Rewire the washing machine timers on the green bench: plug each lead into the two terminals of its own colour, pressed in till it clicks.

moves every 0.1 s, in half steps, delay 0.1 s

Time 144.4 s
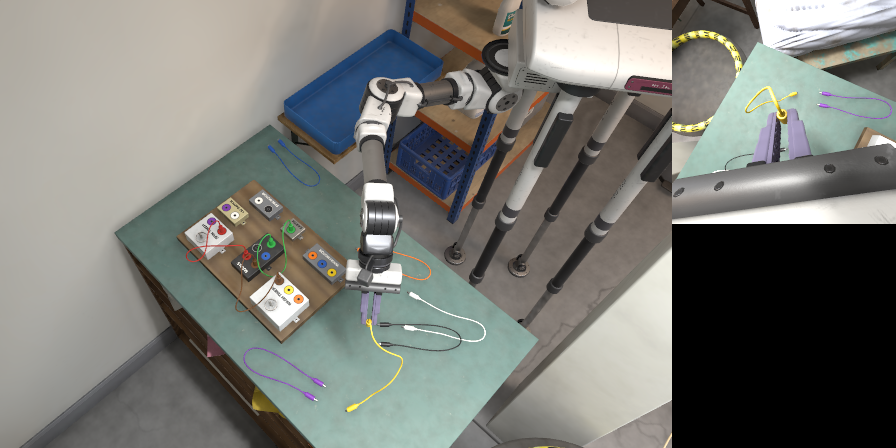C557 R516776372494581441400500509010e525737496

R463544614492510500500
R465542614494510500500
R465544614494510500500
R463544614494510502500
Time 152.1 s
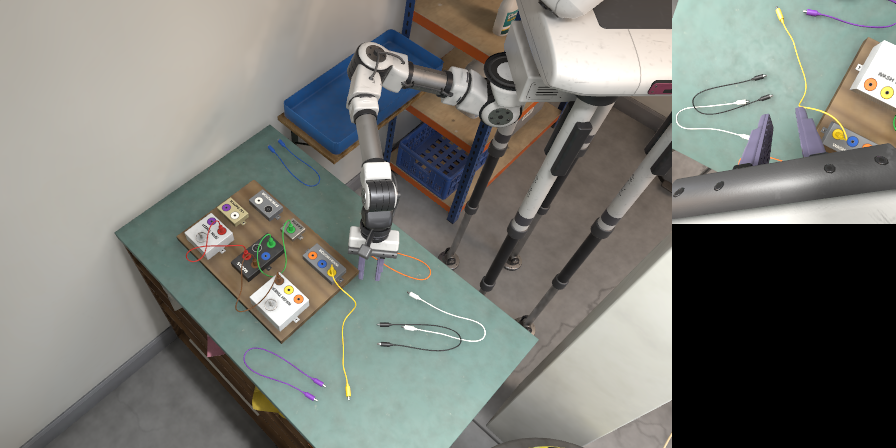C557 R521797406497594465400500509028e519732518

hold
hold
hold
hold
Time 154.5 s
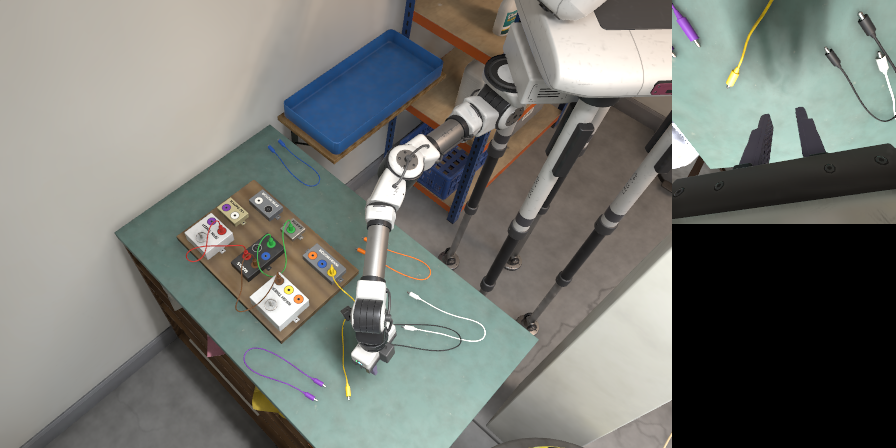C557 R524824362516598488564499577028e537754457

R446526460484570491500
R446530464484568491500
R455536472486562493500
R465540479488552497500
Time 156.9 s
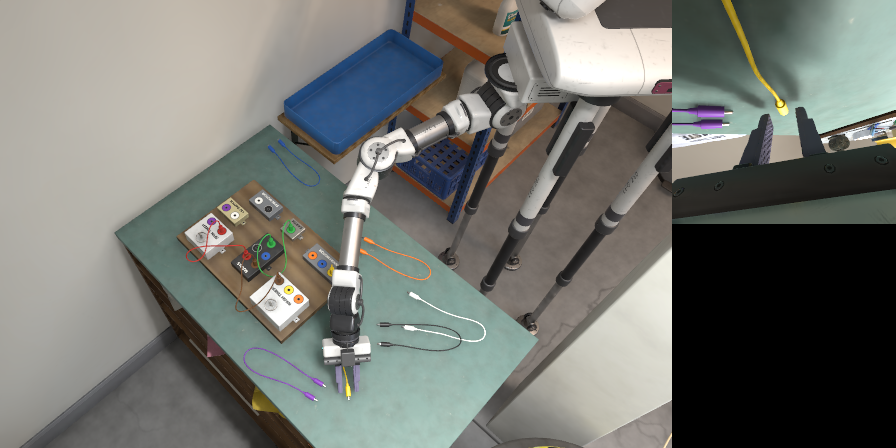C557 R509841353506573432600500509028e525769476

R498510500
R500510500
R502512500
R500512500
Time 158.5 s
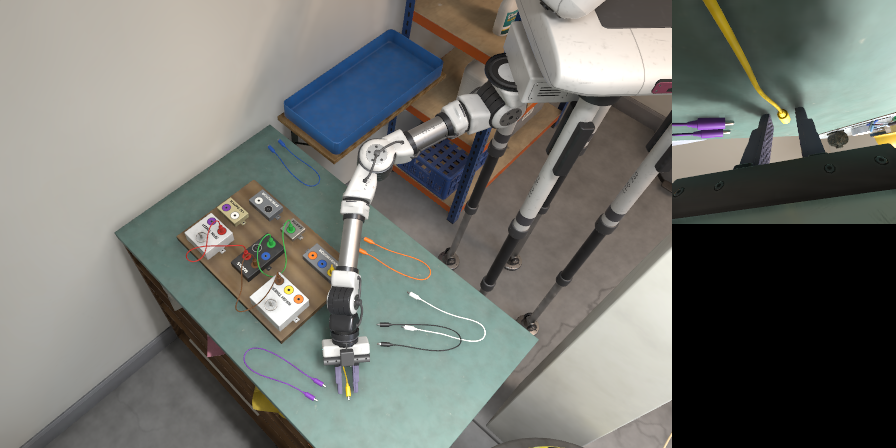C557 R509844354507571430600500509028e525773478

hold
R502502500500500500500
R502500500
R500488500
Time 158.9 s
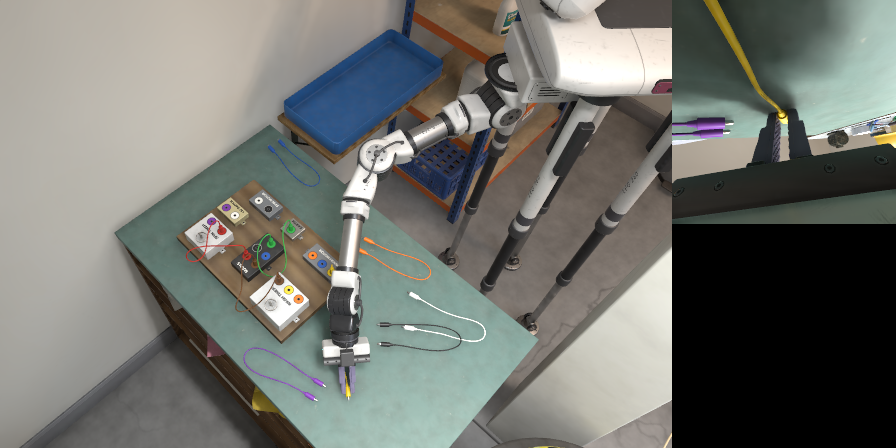C557 R509844353506571430600500509011e525773478

R500472500502500500500
R502448510508496502500
R509428522518490503500
R512414542532482505500
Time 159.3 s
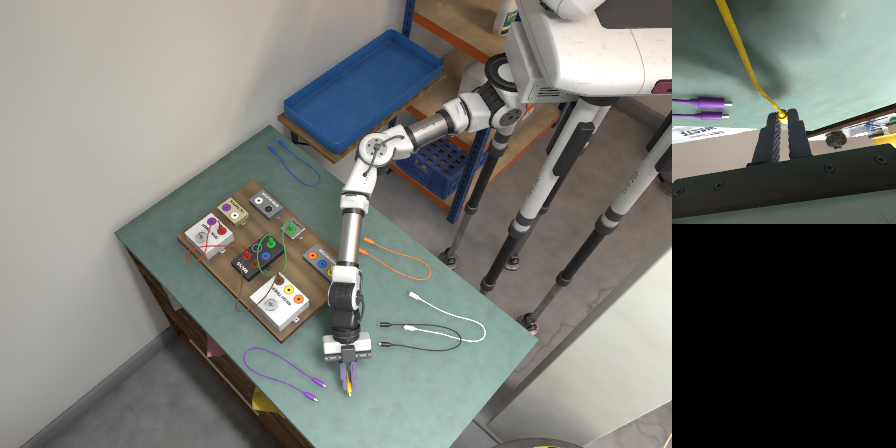C557 R509838354507573432599500510011e524768478

R512410560544476508500
R507412582555472514500
R500418596563468517500
R482424601565468521500
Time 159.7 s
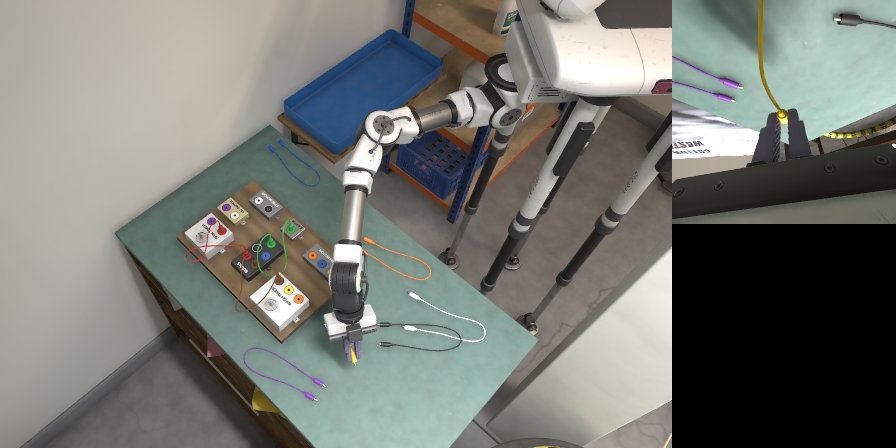C557 R511817369510593463596501529011e524748478

R462428600565466525500
R442440598563466529500
R424454595561468533500
R408474592558468540500
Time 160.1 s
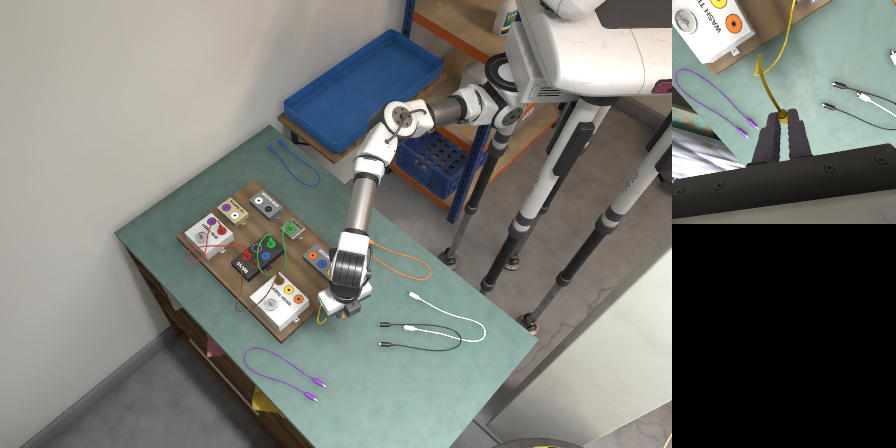C557 R504804388497600504587500550011e531734472

R397488586554468542500e509498486
R397506576548470540500e498516496
R405526564542472538500e490528502
R424552547531478531500e484544503
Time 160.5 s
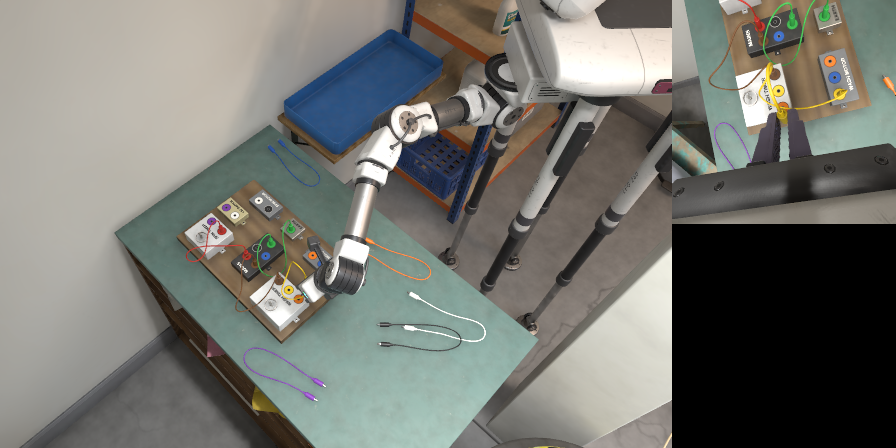C557 R481801408461583539571500570011e533733468

R445572532521486523500
R469582517511492514500
R488578504504496506500
R498556500
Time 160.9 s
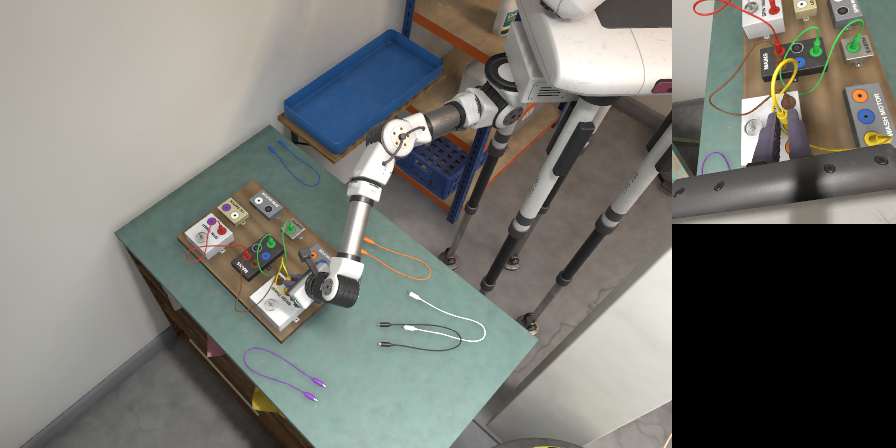C557 R471814414446571546565500576011e530742468

R502534500500498500500
R502516500
hold
hold
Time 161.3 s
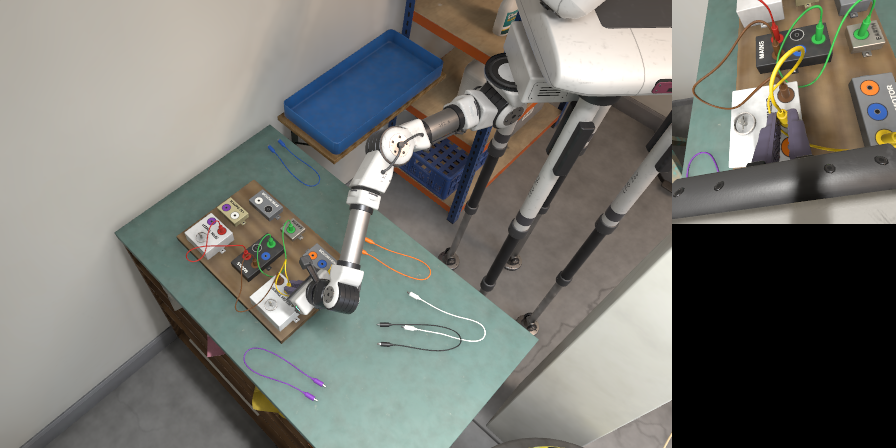C557 R471823414445570545564500577011e530748467

hold
hold
hold
R498498500
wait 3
R500502502
R498504506
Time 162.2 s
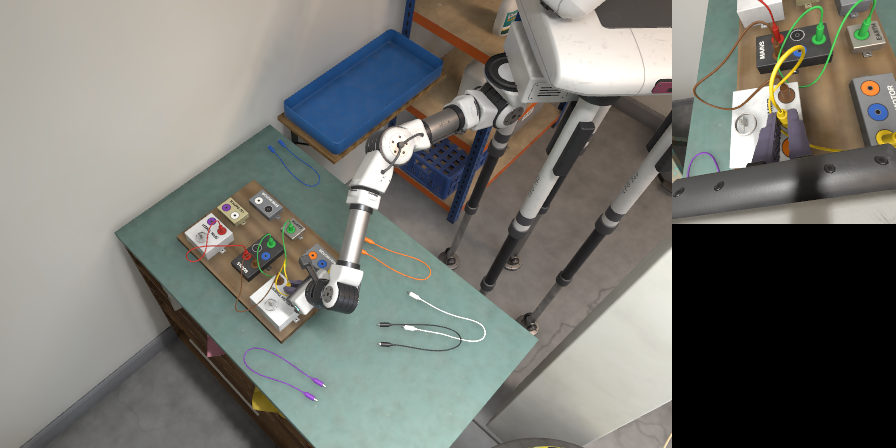C557 R471822414445570545564500577011e530748467

R496506508
R498508504
R500510502
R500512500
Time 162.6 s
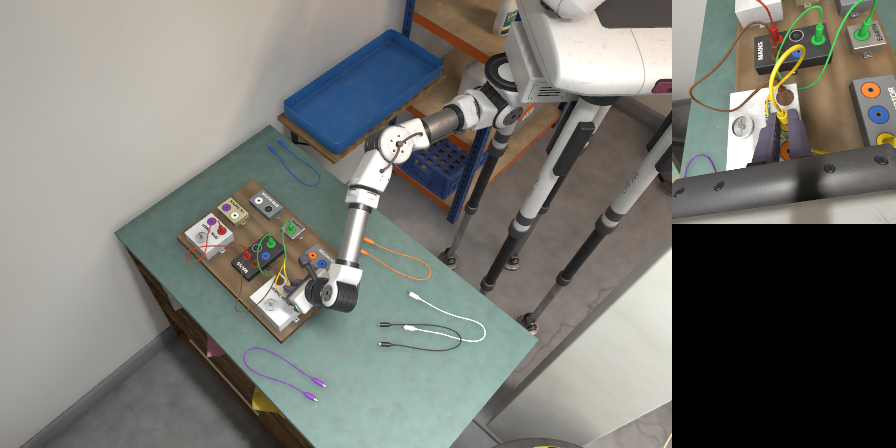C557 R470824415445570545564500577011e530748467

R500512500e498512502
R500512500e496516502
R500516500e496518502
R500520500
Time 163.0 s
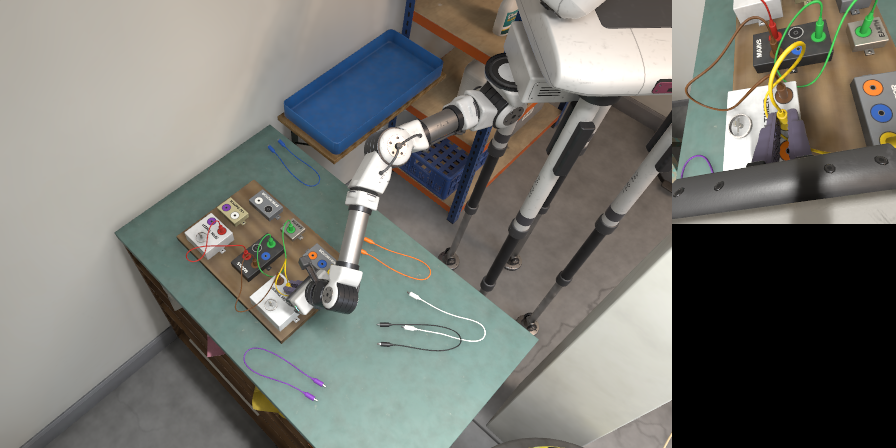C557 R470825415445570546564500577011e530750468

R500522500
R498524500
R498528500
R498530500
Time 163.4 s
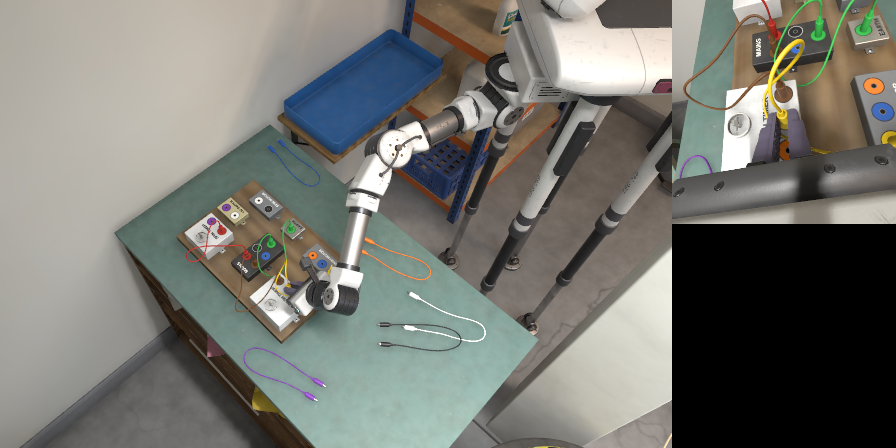C557 R470826415445569546564500577011e530752467

R498530500
R500534500
R500536500
R498504500498500496500
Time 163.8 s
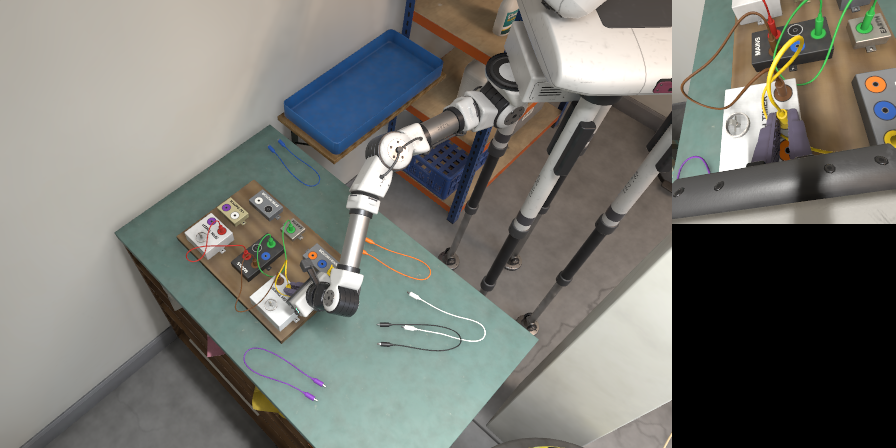C557 R470827415444569546564501577011e530753466

hold
hold
hold
hold
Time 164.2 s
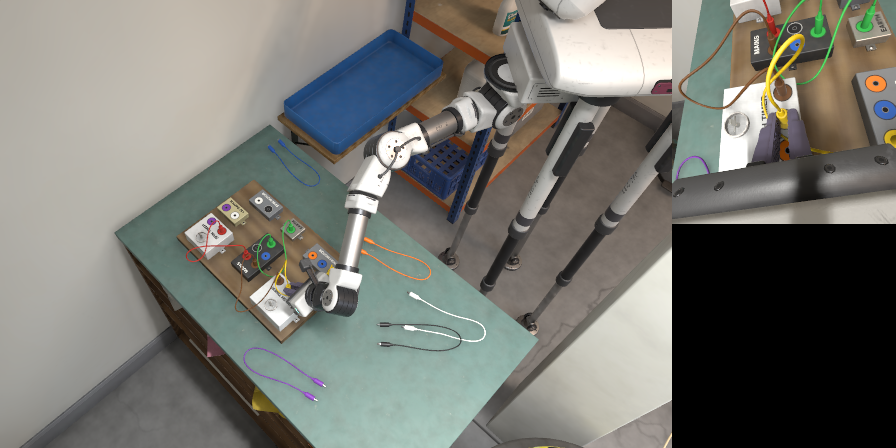C557 R470828415445570546565500576011e530752467

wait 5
R500502500500500500510
hold
hold
hold
hold
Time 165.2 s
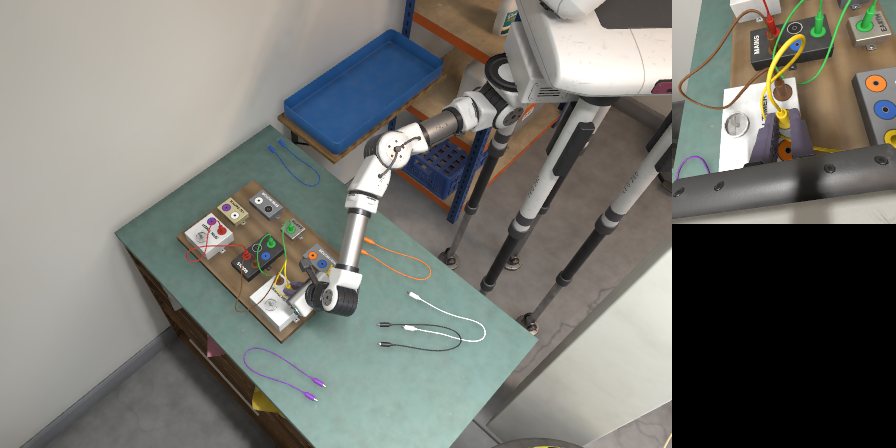C557 R470828415445570546565500576020e530752467

hold
R500498498
R506494494
R514482489498498496500
R519460485494498492500
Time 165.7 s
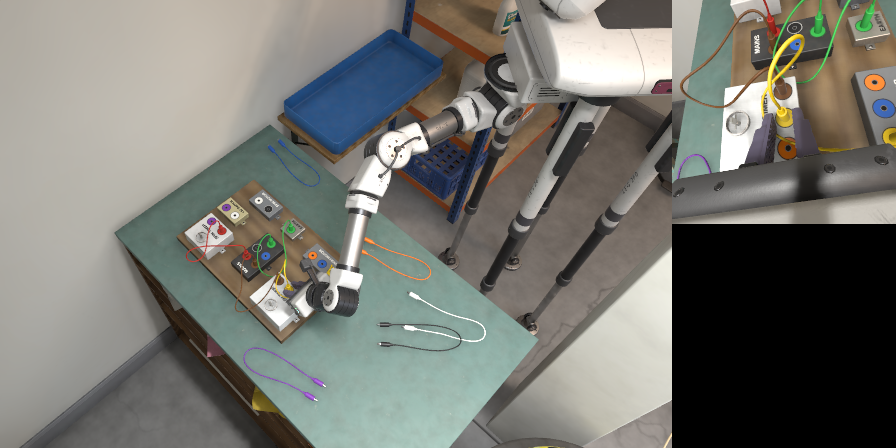C557 R471827414445570546564500576021e530752467

R521438483487500487500
R519420485479500475500
R516410491475494465507
R508414510472484463500
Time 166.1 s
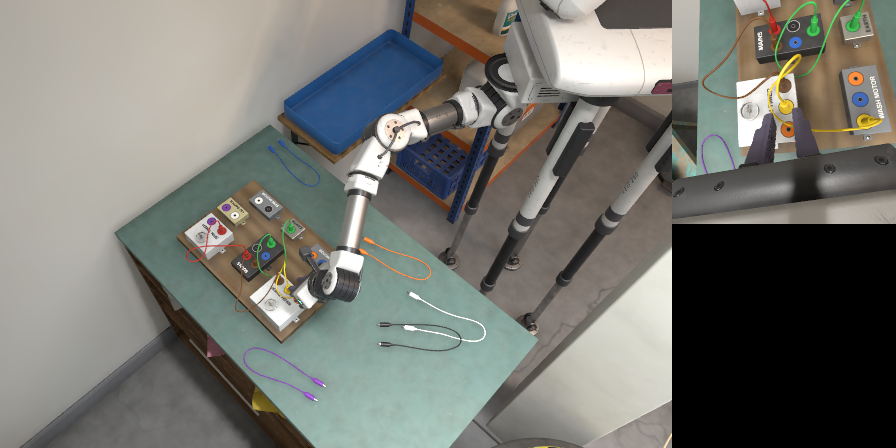C557 R475812411456582536563500577021e528743472

R503430528474472463500
R506454546481458469500
R512476556489444476500
R525492561493436480500
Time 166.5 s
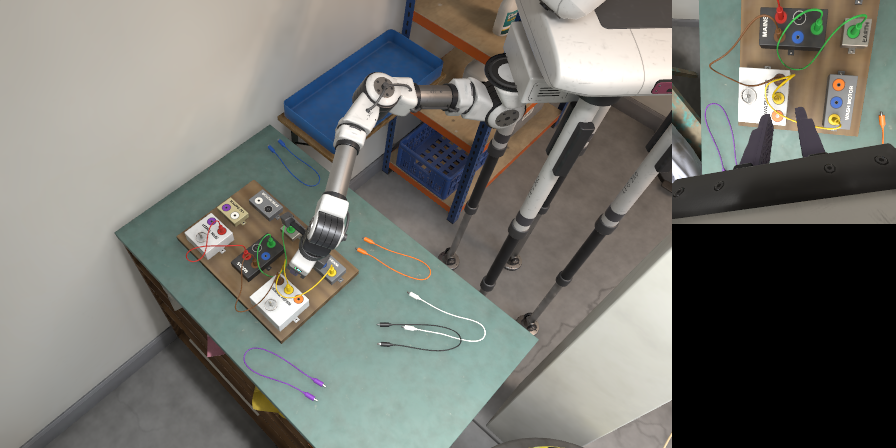C557 R477799418472595513542500591028e522732492

R535498563497434482500
R543502560499432484500
R546502554501430484500
R550502548503432484500
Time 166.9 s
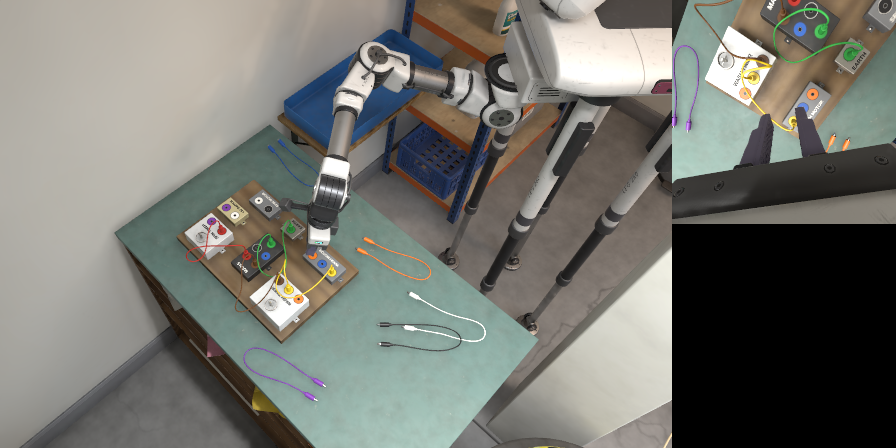C557 R485799431482598499492500600028e520730516

R552502544505432484500
R550502540507432484500
R550502538509432486500
R547500534511430488500
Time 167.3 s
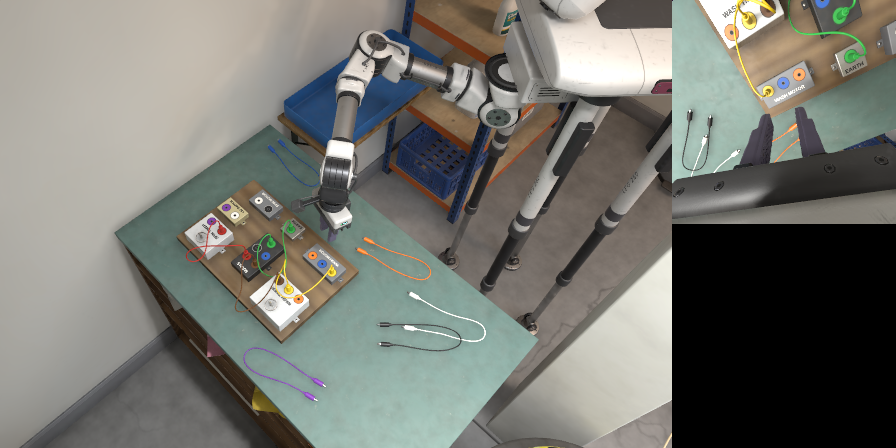C557 R496799440495600497444500583028e520732529

R545500532512430490500
R543500528514432489500
R541500526516432491500
R539500522516430493500
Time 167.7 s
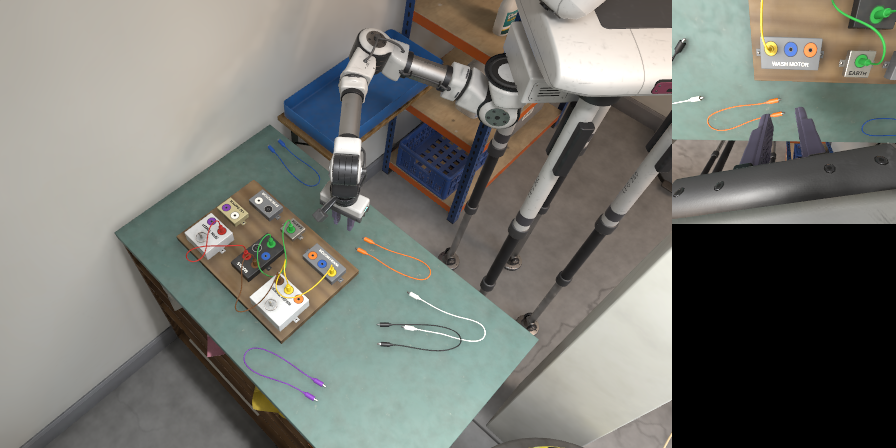C557 R506799447502600505410500544028e520734533

R535500521516430495500
R531500517516432499500
R527500515516432501500
R523500513516432503500
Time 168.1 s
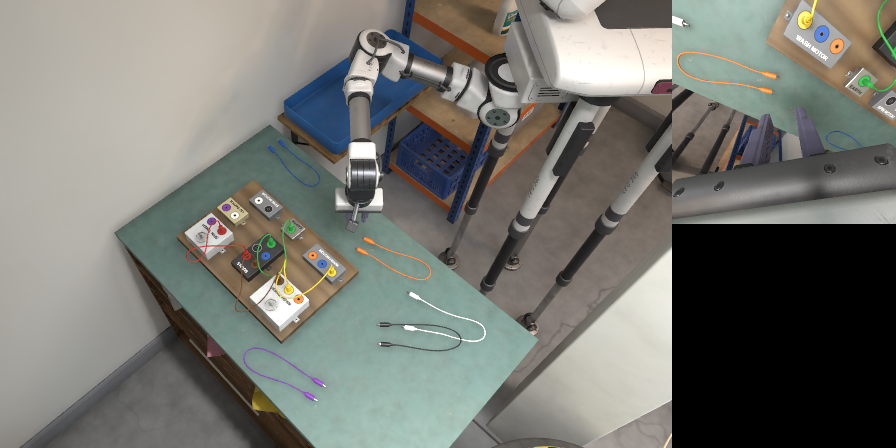C557 R514799451498598518400499492028e520733531

R520502511516432503500
R518510507514436505500
R514526505512440507500
R510552504510448508500
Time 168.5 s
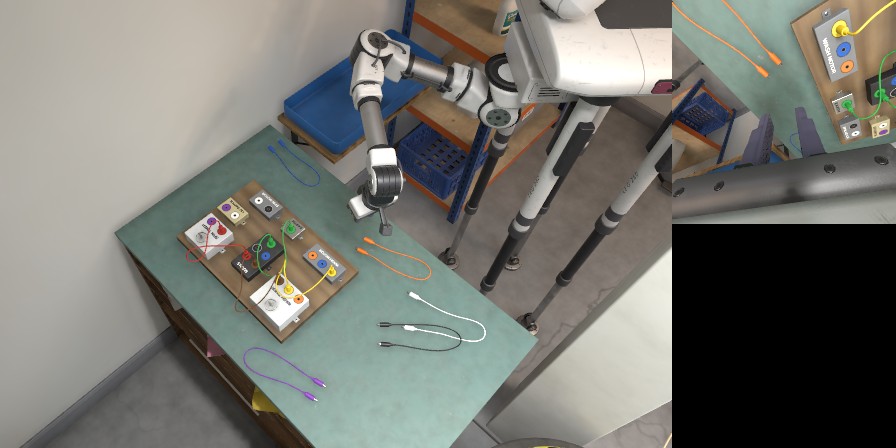C557 R518800453484596524416500445028e520731528

R506578502508456506500
R502602500506464506500
R500614498504470506500
R500608498502474504500e487556483
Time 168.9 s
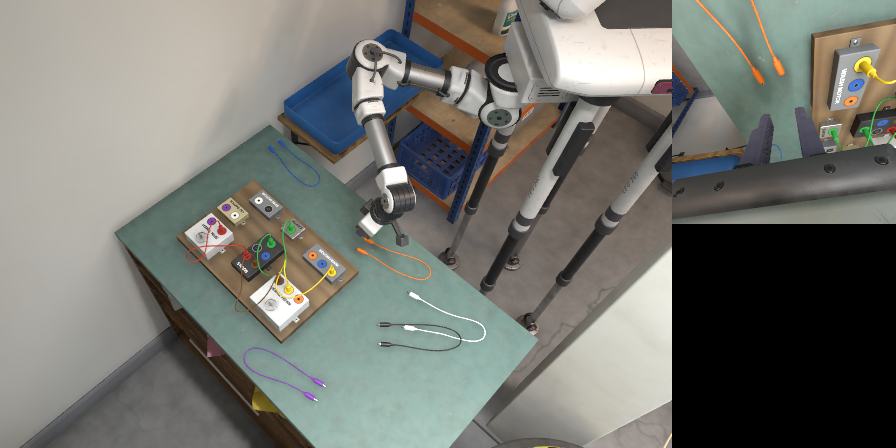C557 R519819454472593523438500422028e518737525

R500590498500478502500e491550486
R500562500500486502500e494534494
R500538500500492502500
hold
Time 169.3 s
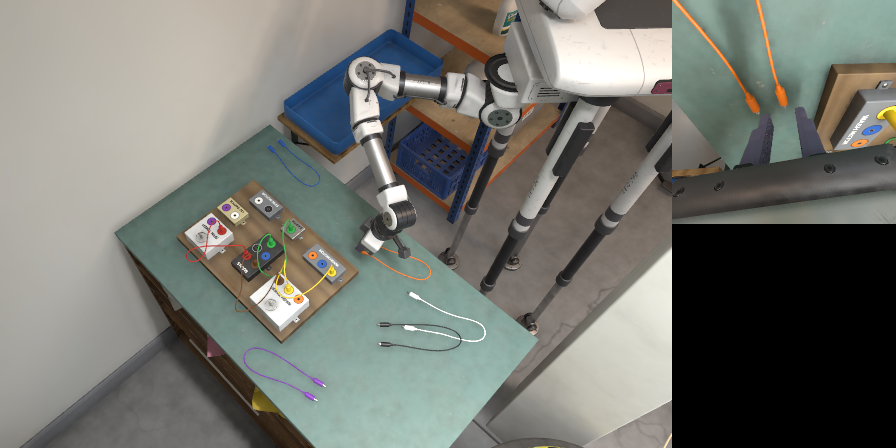C557 R519836453467592520449500414028e516747522

R500504500
R500500500500500500500
hold
R500500500502500502500
R502502500504500510500
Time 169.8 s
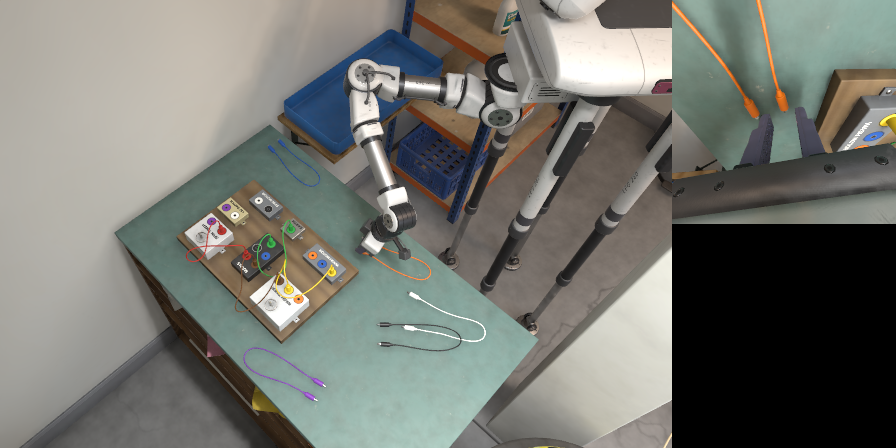C557 R519838453466592520450500413028e516748522

R502506500509500516500
R502508498511498520500
R500506498511498520500
R500506500511500518500
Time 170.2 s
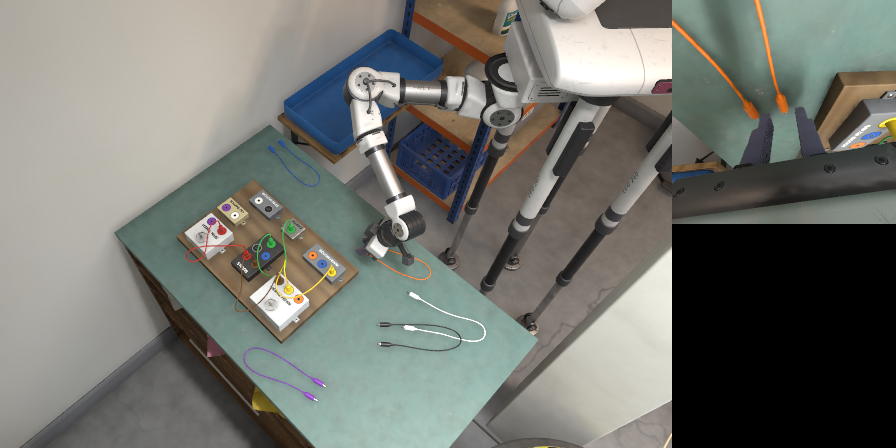C557 R519839453455586525451500413028e516748515

R500508500511500518500
R502508498509500518500
R502506498509500518500
R502506498509500516500
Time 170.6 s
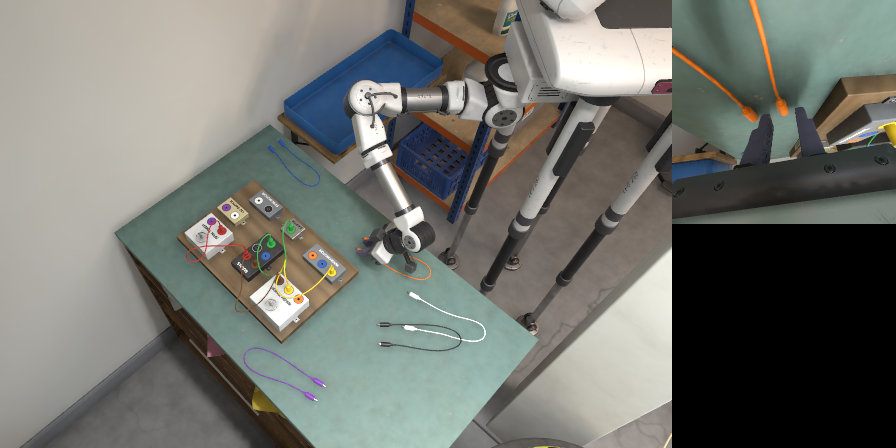C557 R519840453444577531451500413028e516749505

R502508498509500514500
R500510500
R500510500
R500510500
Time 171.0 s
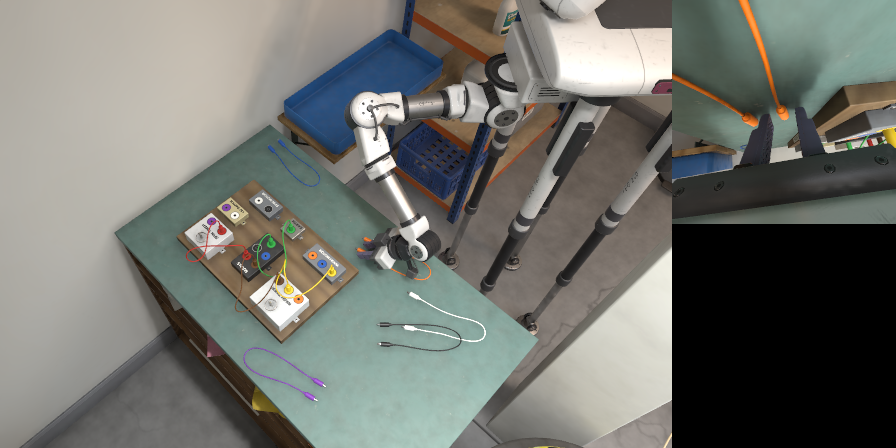C557 R519842453438571535451500413028e517751498

R500512500
R500512500
R500500500
hold
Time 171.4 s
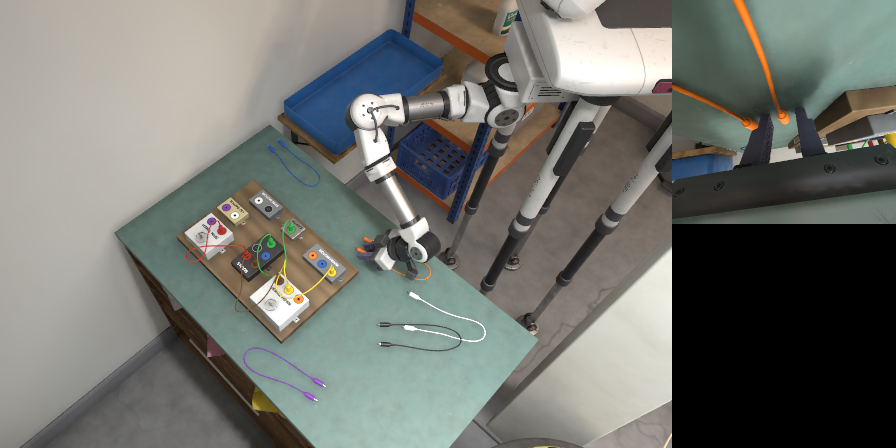C557 R519843453438570535451500413028e517752497

hold
hold
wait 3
R500502502500498500472
hold
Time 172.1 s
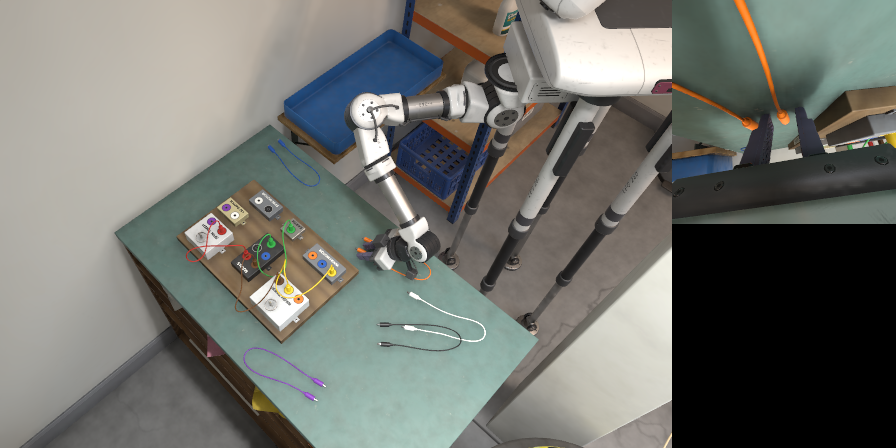C557 R519843453439571535451500413028e517752498

R498502502500500500500
R498502500
hold
hold
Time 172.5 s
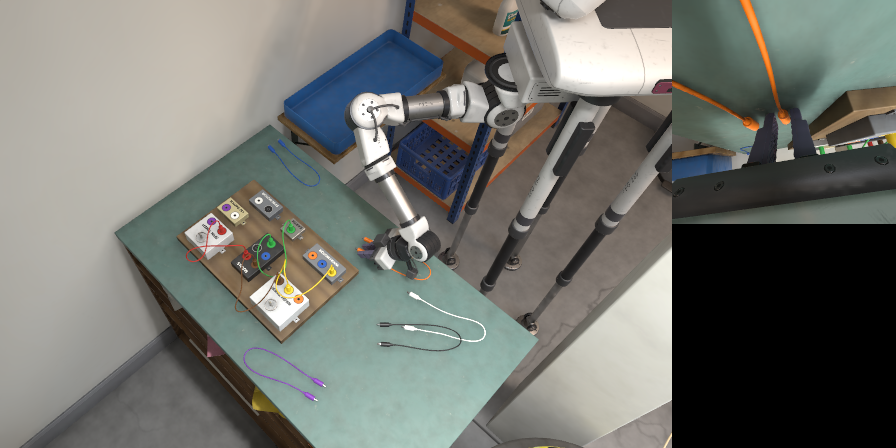C557 R519843453438571534452500413011e517752498

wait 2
R498500500
R498490500
R500474500498500498500
R500448500496500492500
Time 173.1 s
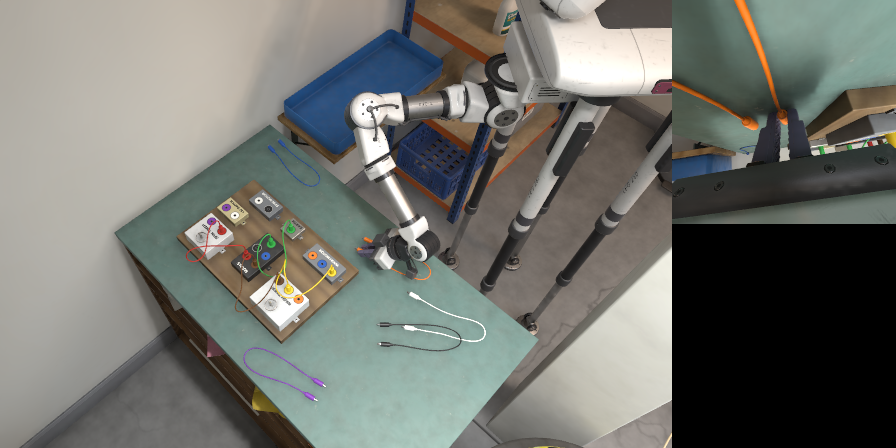C557 R519843453438571534452500413011e517751498

R500426502491500482500
R500406502485502471500
R498390502478502461500e507442620
R498386500474502453500
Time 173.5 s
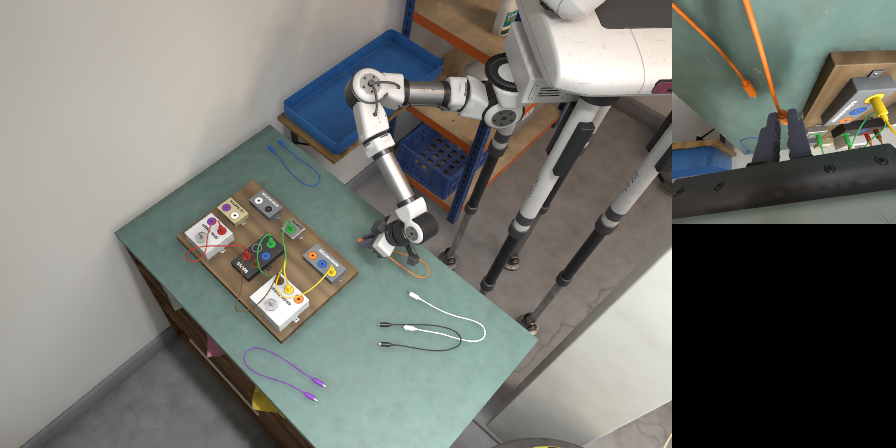C557 R519828453448581529451500413011e517740510

R496392500472502449500
R486410497470506447500
R476434493468508445500
R464462490466512443500
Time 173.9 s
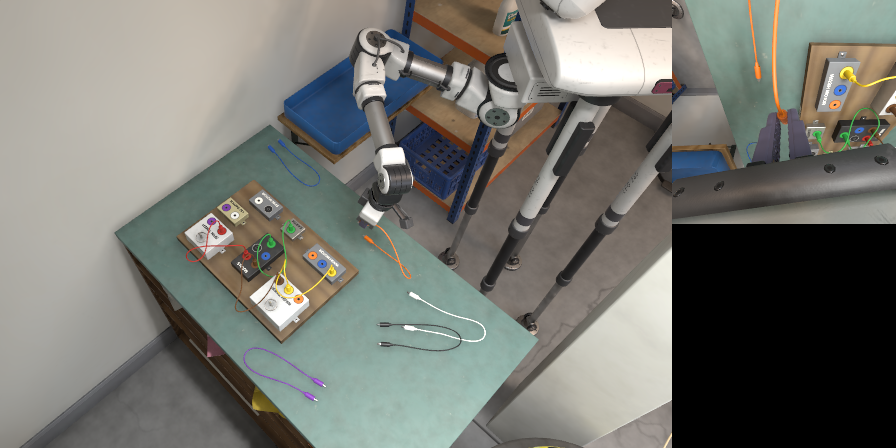C557 R518805453482598511449500414011e520735536

R453484488464514443500
R441498486462516446500
R433502483460516448500
R423504479460516452500
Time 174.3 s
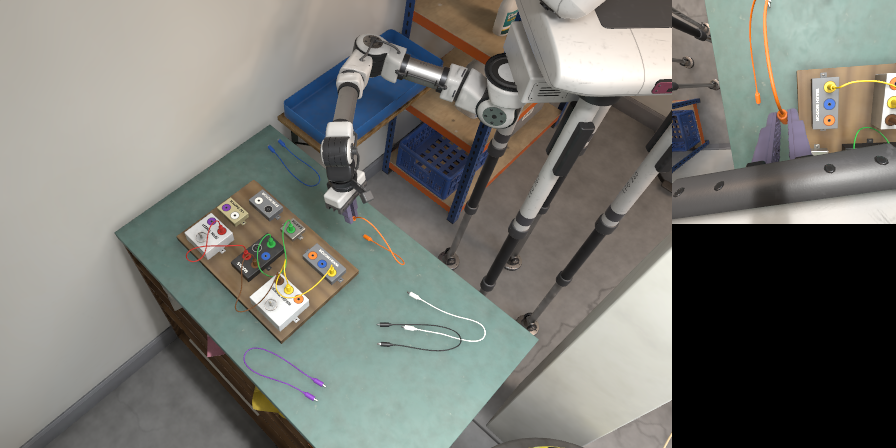C557 R508799450523596483441500420011e521751546

R417510477464516457500
R421526477471512465500
R433546481477508475500
R453570486487506487500
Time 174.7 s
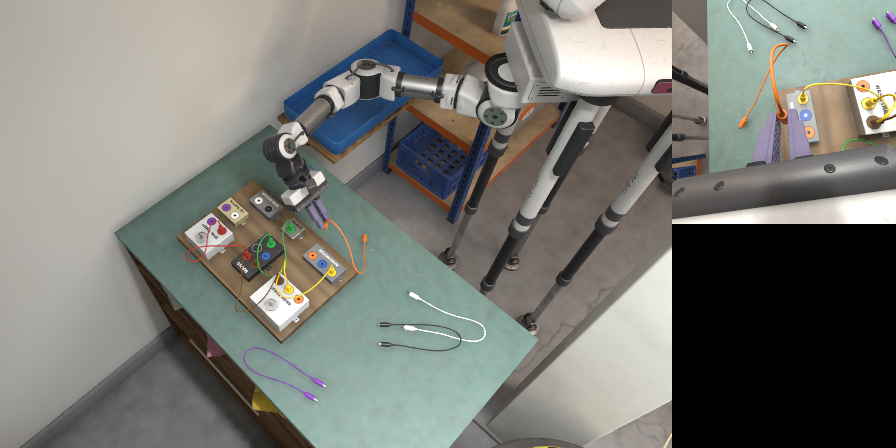C557 R493801446547578458433500426011e519768542

R472586491496504496500
R488586497
R498576500500500500500
R500552500
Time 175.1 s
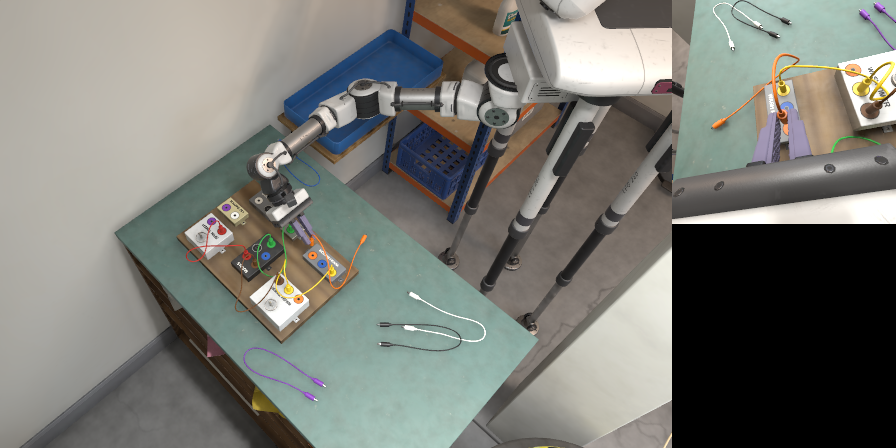C557 R484819444552569450430500428011e519778536

R500530498
R500514500
hold
hold
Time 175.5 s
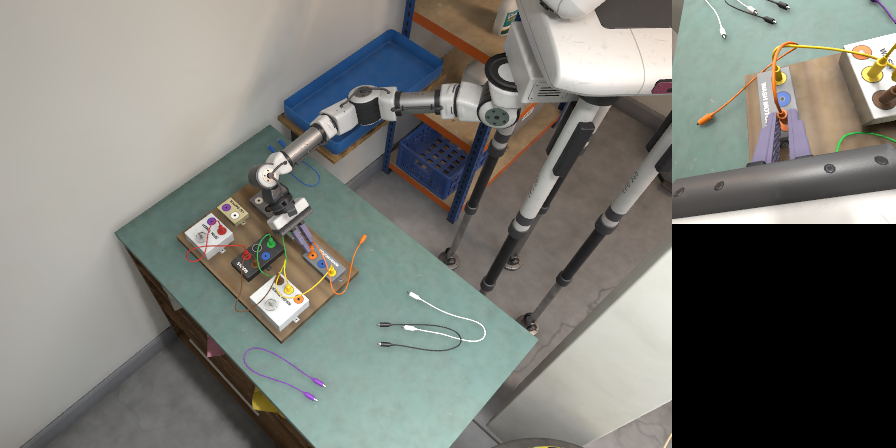C557 R484827444552569450430500428011e520782535

hold
R502500500
R506502498
R506506498
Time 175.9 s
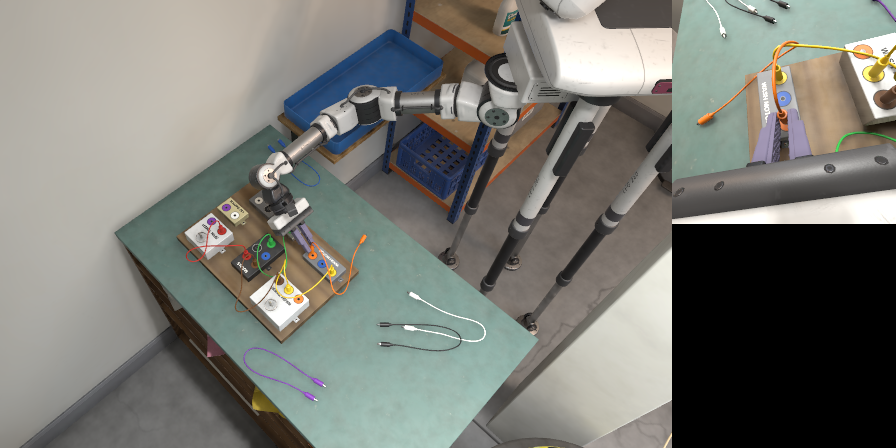C557 R485827444552569450430500428011e520782535

R502510498
R500512500
R500512500
R500512500
